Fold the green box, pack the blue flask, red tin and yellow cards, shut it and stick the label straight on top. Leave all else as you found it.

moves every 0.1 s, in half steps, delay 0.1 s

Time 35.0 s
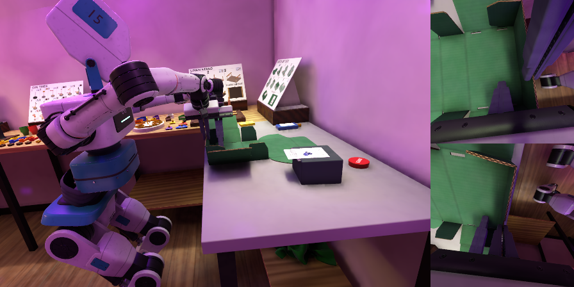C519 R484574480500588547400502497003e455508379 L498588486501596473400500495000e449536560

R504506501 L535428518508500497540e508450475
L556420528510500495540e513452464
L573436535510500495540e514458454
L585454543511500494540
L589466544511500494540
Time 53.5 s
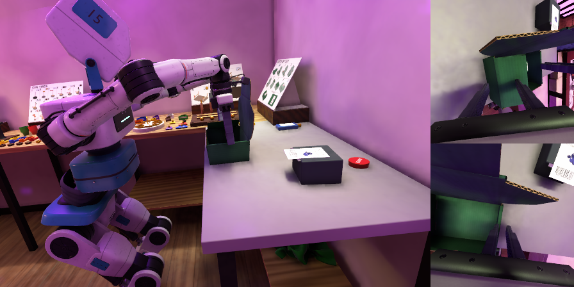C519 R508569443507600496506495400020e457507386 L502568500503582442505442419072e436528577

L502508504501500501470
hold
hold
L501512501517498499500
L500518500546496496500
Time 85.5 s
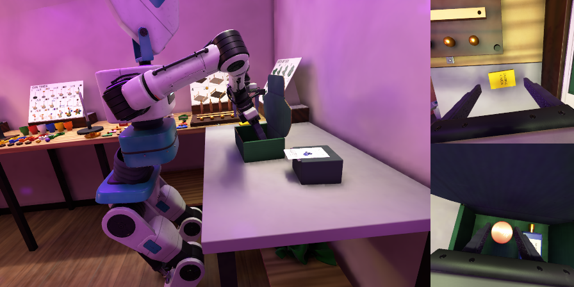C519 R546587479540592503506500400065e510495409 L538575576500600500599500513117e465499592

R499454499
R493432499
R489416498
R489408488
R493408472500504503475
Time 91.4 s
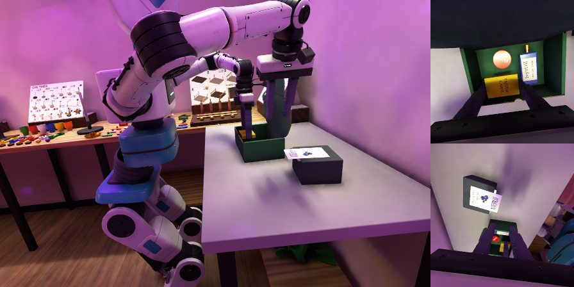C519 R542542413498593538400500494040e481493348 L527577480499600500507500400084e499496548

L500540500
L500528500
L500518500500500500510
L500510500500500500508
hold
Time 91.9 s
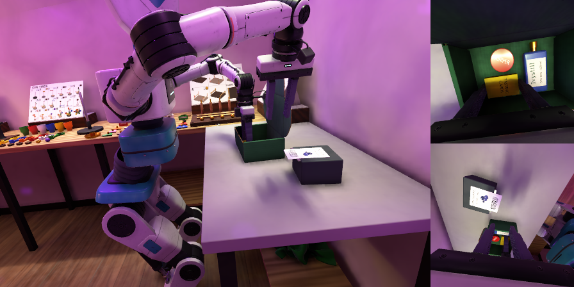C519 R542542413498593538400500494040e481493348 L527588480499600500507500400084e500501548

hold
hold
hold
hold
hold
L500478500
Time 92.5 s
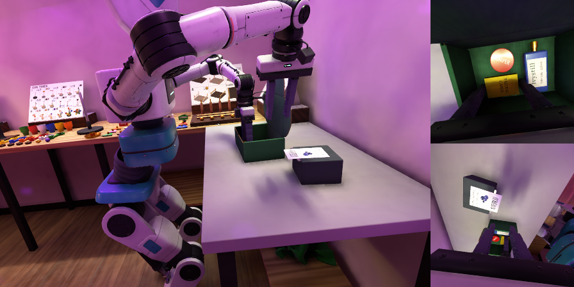C519 R542542413498593538400500494040e481493348 L527588480500600500507500400092e500501548

L500454500
L500432500
L500418503e485458505
L504410511500504500500e481452507
R504496501500500500497 L507408519500512500460e481462513
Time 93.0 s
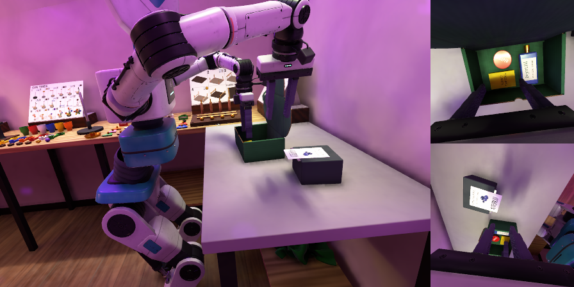C519 R542542413498593538400500494040e481493348 L527572481500600500506500400092e498495549

R521480513501500501497 L514412536503538503460
R540470527503500503500 L520420550505566507460
R555480538502500504500 L528428556505578507460
R561500546503500503500 L532432558505580507469
R550524549 L539434558506582508500e497488495
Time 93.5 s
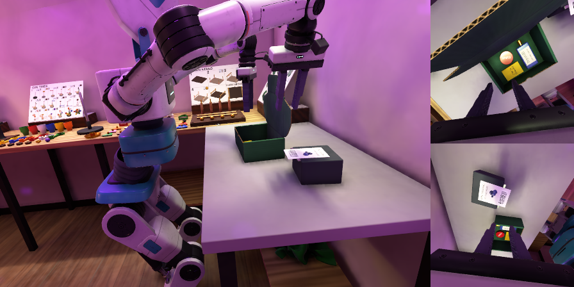C519 R552538419495592539400498494037e489491356 L532549493497600503457501410052e494489553

R534538546503500500500 L545436558506582508500e498482485
R517528529 L552440553505582507500e498476475
L558448546506582505500e498468460
L567468533506582505500e505478446
R500498500500500500500 L566490519504576504500e515500444
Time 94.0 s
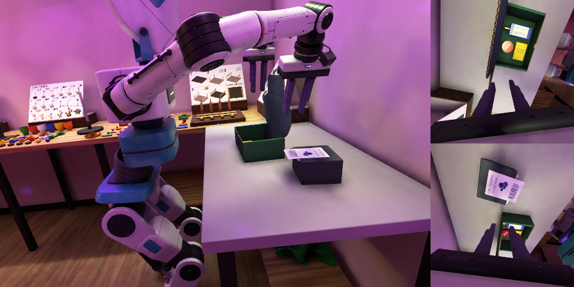C519 R558543427495591540400497493037e496492364 L546533507494599510406498466038e493483548

L543504509504546501500e512508465
R500500500 L516504503503516500500e503502487
Le500498500
hold
L501502501
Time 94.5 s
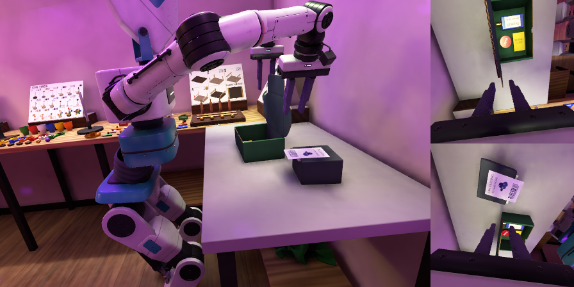C519 R558543427495591540400497493037e496492364 L553533508496599513400496494038e496484540

hold
hold
R499520510500500500493 L502532504500500500492
R498540520500500500485 L502564510500500500484
R500546521 L501564511
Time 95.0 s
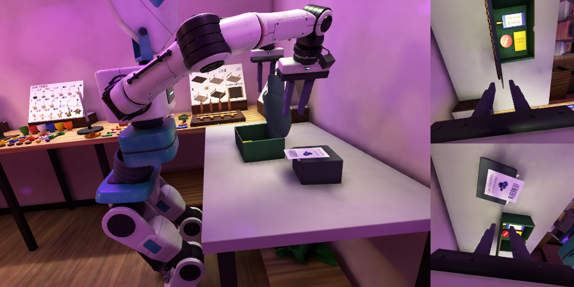C519 R558548429495591540400497493037e497494364 L553540510496599514400497493038e496487544

R498538517 L499542507
R498524511 L499524501
R499514507500502500478 L499516501500500500478
R500506503
hold
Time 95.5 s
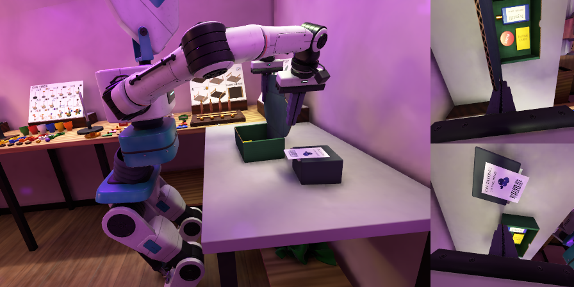C519 R558553432495591540400497494003e498496364 L553547511496599514400497493002e497490547

hold
R497502500500506500500 L499502499500494500500
R482502503499536499500e467482465 L484502497501464499500e495490503
R465502504498568496500e441470443 L470502492503432497500e489486509
R457502510498580496500e437466450 L465502485501418496500e491488510
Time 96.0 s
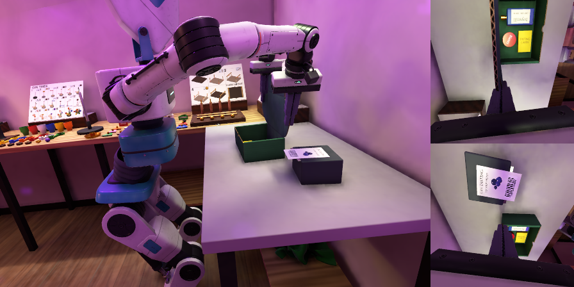C519 R555553432503592540401498513002e495494361 L551547510494599513403498475002e496489547

R459502517500580497500e453460475 L468502482500418497500e492490509
R465502522501578499500e466444502 L472502478500420497500e495492506
R468502528501576499500e480434525 L474502475499420499500e495492503
R471502530501574499500e493432547 L478502473499422499500e494490500
R477504533501574499500e503430569 L483502471499424499500e494490500
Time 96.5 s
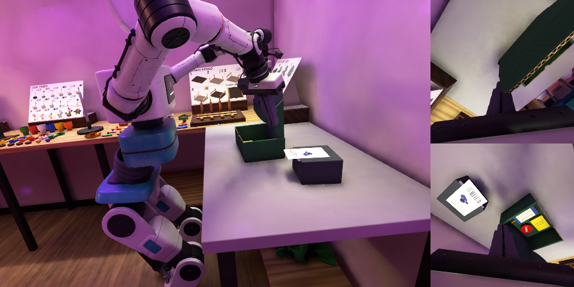C519 R545554437534590526437501578002e483481356 L543547505490599508446501416002e494486550

R481504537503576500500 L487504470497422497500e494490500
R486504541503580500500e522442608 L491504465497418497500e494488500
R492508539504574493500 L495506469495426490500
R501518523506542476500e516478573 L497516482497458473500
R510528506505512461500e516502533 L501524496502486459500
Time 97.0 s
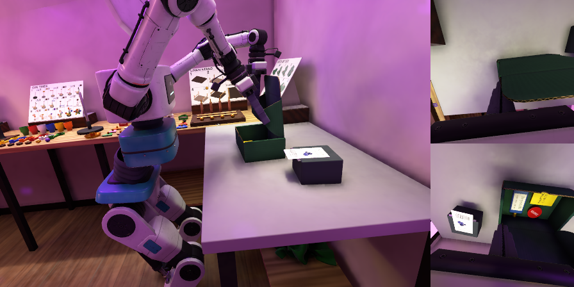C519 R541556447554584500502499600002e486463383 L540548497500600499514499401002e490481553

R514532499503502457500e533522523 L501530499503498454500
R518534500502502456500e553542534 L506532502503500454500
R521534503502502456500e566560540 L509534502503500454500
R520530502501498463500e564572527 L509532502505504461500
R512518495494488479500e536554489 L503518505509514481500
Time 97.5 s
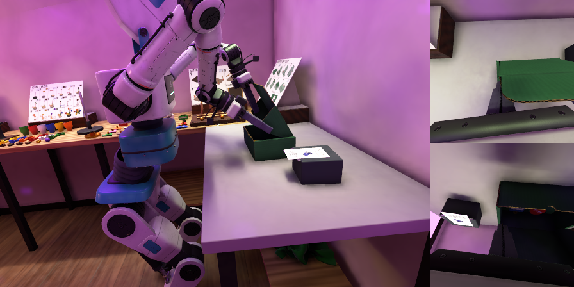C519 R545564447584555502500496600002e499476391 L541557497542591502513496401002e482476561

R505506491488482495500e508526461 L501506508511518496516
R502502494493488502500 L500500506509512502500
hold
hold
hold
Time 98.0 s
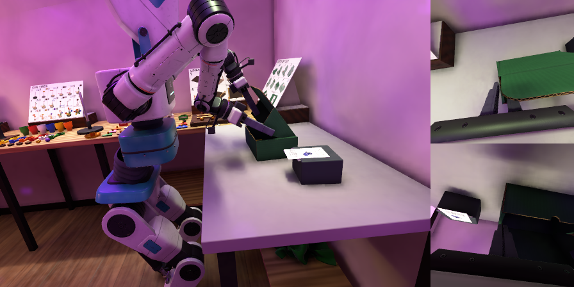C519 R546564445585552506492501600002e500479386 L541557498544590503504501400018e482476562

hold
L494490500
L474458499
L462434507501506501500
L473444540507528504500
L493460566513546506500e452516570
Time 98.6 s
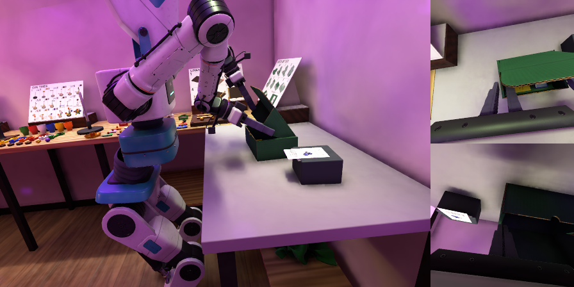C519 R546564445585552506492501600002e500479386 L537549499544590503502502400018e477473564

L511456563515554508500e461518556
L524442540515556508500
L534436506515556508500
L540438479516554506500
L538446454516554506500
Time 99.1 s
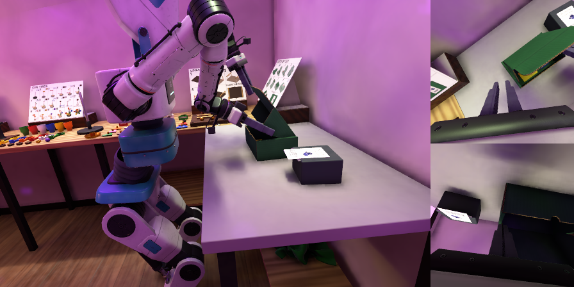C519 R546564445585553506492501600002e500479386 L541533510536593493450513415018e473476573

L534456440514556505500e544486435
L530468430514556505500e545488428
L525476423514556505540e546492421
L519486418514556505540
L513496418514554505540
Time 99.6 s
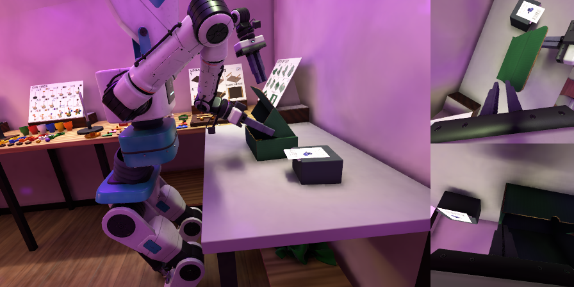C519 R546564445585552506492501600002e500479386 L548523494526596490416518449018e483474557

L506512420514554505540
L500520431511548502534
L499512462506528500500
L499502492
hold
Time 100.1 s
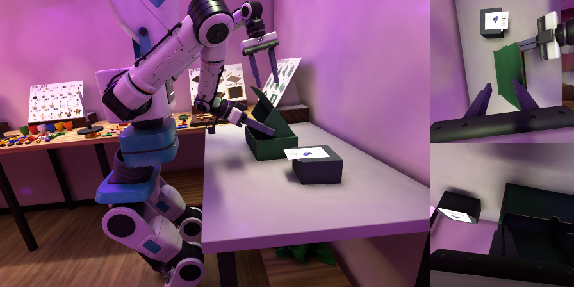C519 R546564445585552506492501600002e500479387 L550525475518598491402517492059e492477538

hold
hold
hold
L484510500e494494510
L467520498500500500497e490492520
L464530498
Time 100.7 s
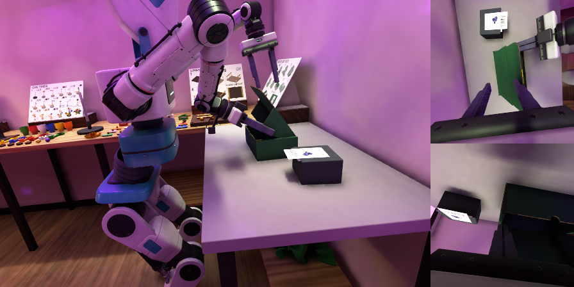C519 R546564445585552506492501600002e500479386 L548526475518598491402518492062e491476540

L467540498500500503500
L477550499
L489556498500500506500
L496558499499500507500
L500558500499500510500e513522501
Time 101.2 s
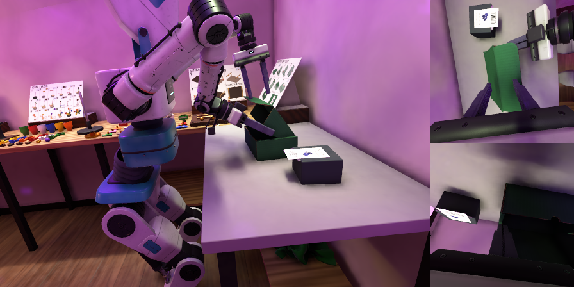C519 R546564446585552507492501600002e501479386 L541536475517598491402516492059e491478545

L510550501499502510500
L518544500499502510500
L524534500501500508500
R501500499499500501516 L526526501499500507500
L518516500499500504500
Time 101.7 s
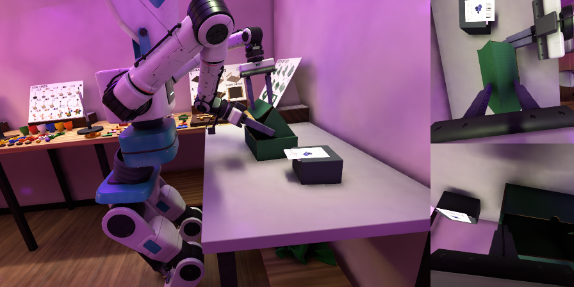C519 R546564446585552507492501600002e500479386 L543547475508599490400507493060e495484543

R500502500
hold
R496500502499502501500 L503504500
R473498503493510507500
R445496505488520511500
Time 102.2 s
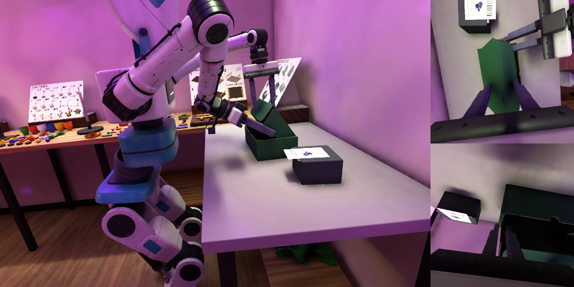C519 R546565446585553506492502600018e500479387 L545549475505599490400505493060e496486541

R433492497485524511500e500478572
R439488484484522512500e492476554 L503506500500500497503
R466484457485522511500 L497514500501500490500
R496482435491518513512e477480453 L492522501502498483500
R519474445515508516500e454478382 L489526501502498480500
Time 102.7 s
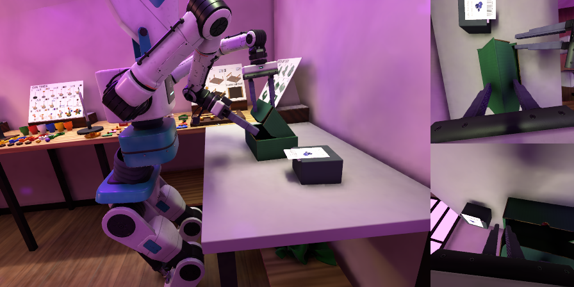C519 R532562442578560483511515598018e499473399 L545550475508599490401507493060e496486543

R532464467539496519500e434502327 L490526499503498479500
R537458482551490518500e423536312 L489524501503498479500
R540466479555488511500e417574325 L489526501502498480497
R539482471555488501500e411606341 L492526501500498479500
R537492464556490494500e402626366 L492526501502496480507
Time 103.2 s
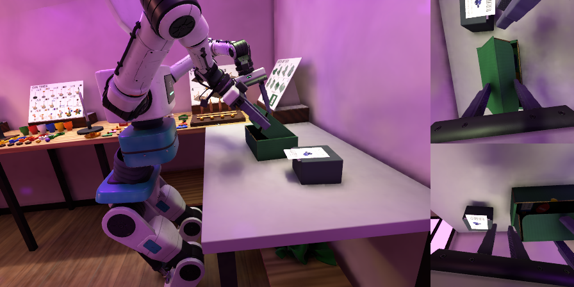C519 R540553432567573508508483598030e482479357 L541556475528596492404527491064e493482549

R533498460556490494500e393632392 L492526501502496483500e493486496
R521510449555492498500 L493526502502498483500e494486492
R511520443557494502500 L496528502502498480500
R505524440555494504500 L495528503502498483514
R501520445547496504500 L493518505503498497500
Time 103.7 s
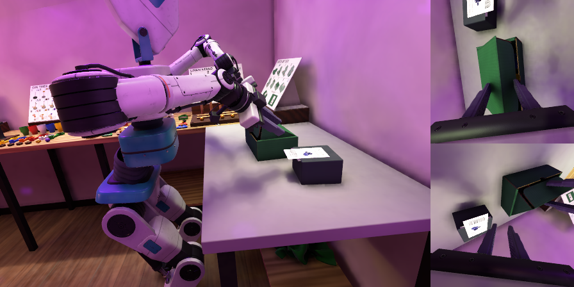C519 R546555418566554553499431572030e446520329 L538563475548587493413548490072e490479548

R499516453537496503500e439546497 L490506505504500511500
R495516458534494504500 L485508508505500518500
R495516458534494504500 L484508510505500518500
R495512463536494505500 L483508507505500518507
R491516474533492505500e488528505 L485510505503500518500
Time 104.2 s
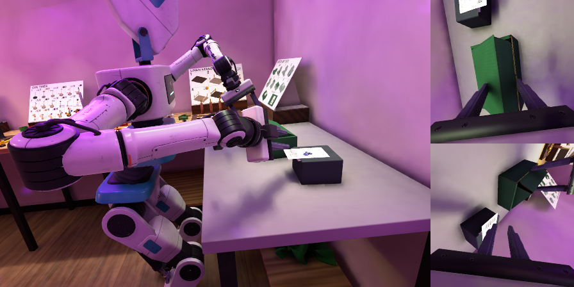C519 R546559405561534571500409542030e434532330 L535565476541591497409540492084e491479548

R489520479533492505500 L487510502500500516500
R489524479533494505500 L487514502500500516500
R492524479531496504500 L489514501500500516500
R493522478530496505500 L489512501500500518500
R499512483521498503500 L489514501499502523500
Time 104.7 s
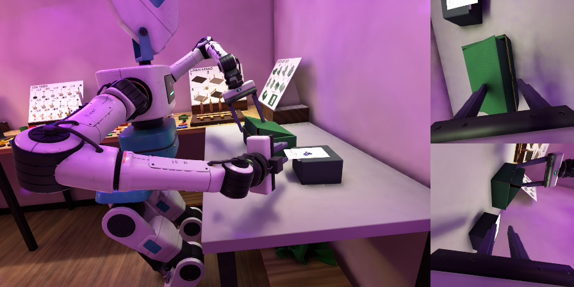C519 R543565399556514581503401515030e437528329 L533566476530595497405530492085e492482548

L487520499499502526500
R501498499503500500500 L490524499499500523500e512522495
L493528499500500516500e510518495
R500500500 L497522500499500510500e507514498
L497510500499500504460
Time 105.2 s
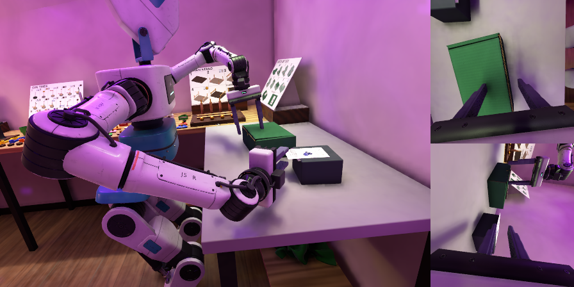C519 R543566397555507583504400505030e442524329 L531571476513599496401512493085e495487547

L506488500497480503460
L515462498496452504460
L528446493496434504500
L539446489496432502460e496474465
L547454489496432502476e499478459
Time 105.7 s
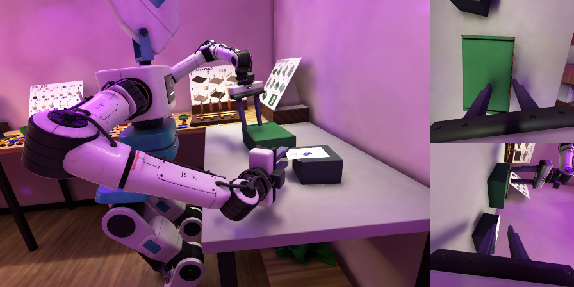C519 R543566397555507583504400505030e442524329 L534565476510599497407508463046e495485545

L550460488496432502500e502486456
L554466487496432502500e505494451
L557468487496432502500e508500446
L559472488496434502500e508504440
L560474486496434502500
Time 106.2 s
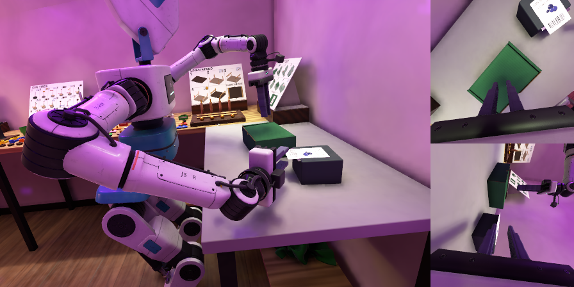C519 R543566397555507583504400505030e442524329 L548554472509600499449504414022e496482532

L560476486496434502500
R500500500 L557480487496436502500
L545486492497452500500
L522492496499478499500
hold
